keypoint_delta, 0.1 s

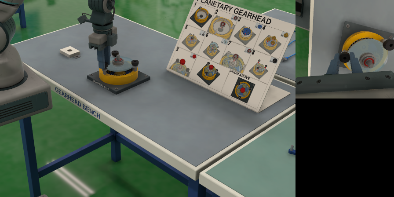R -145 757 1543, 1 100 0, 47 0 88, 25. Base. Camera 843, 0 50 86, 100 -1 0

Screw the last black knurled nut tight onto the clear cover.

R500501500502500531495500472 B500500500
